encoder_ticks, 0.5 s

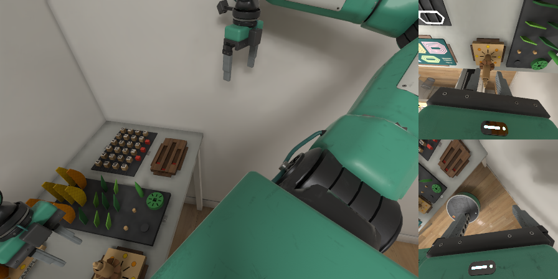R joints 15 111 -1 110 114 -96 18, 409 -525 403, 0 0 -100, 0 -100 0, 110. L joints 92 33 -103 112 112 -75 95, 433 70 166, -37 -16 -91, 38 -92 1, 36. Torso joints 690. Base. Camera 108 -60 657, 47 -52 -71, -74 -67 0
2221,3306,2033,3302,3343,953,2258,110,3098,2429,876,3319,3319,1199,3128,36,690,0,0,2048

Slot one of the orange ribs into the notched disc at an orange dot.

2219,3309,2037,3301,3347,951,2259,110,3131,2331,879,3176,3181,1080,2563,9,687,0,0,2048
